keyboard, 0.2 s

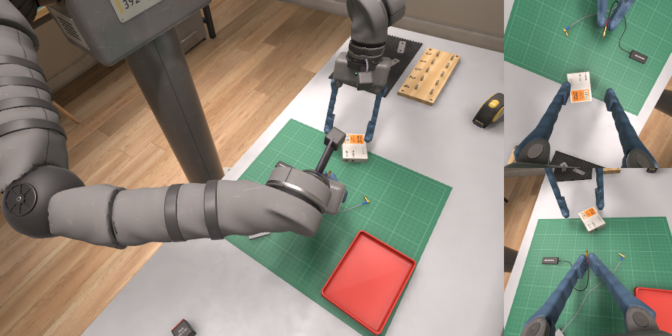R 88 539 345, 31 74 60, 90 -1 -44, 2. L 156 533 473, -9 97 -24, -92 1 38, 72. Camera 594, -10 81 58, 99 12 0

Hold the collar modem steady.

R> x2 L> d9 f3 s2 k2 q8 j1
